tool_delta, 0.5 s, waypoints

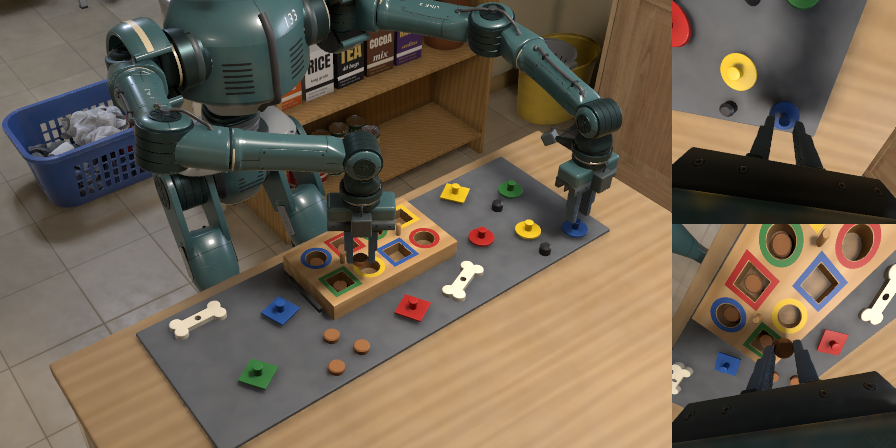R 26 972 1057, 0 100 0, 100 0 1, 26. L 440 1014 1215, 0 100 0, 82 0 57, 27. Base. Camera 1073, -1 65 76, 100 2 0

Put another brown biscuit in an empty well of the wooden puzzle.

R531517528499501499497 L500500500501500499500 B500500500
